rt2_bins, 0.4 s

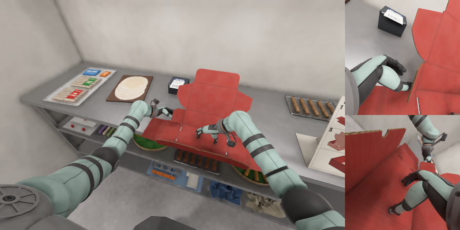R 534 15 874, 6 0 -100, 13 99 1, 68, tips 10 -2 104, 17 80 105, 3 79 104. L 624 203 889, 4 -91 -41, -90 -21 37, 31, tips 14 -17 105, 18 -61 105, 4 -61 106. Base. Head 19 41. Camera 104 28 1441, 67 24 -70, 32 -95 -2

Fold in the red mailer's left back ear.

0 128 128 128 128 128 128 45 128 128 128 128 128 128 128 128 128 129 87 131 116 140 112 151 127 127 126 128 128 128 128 128 128 128 128 128 128 128
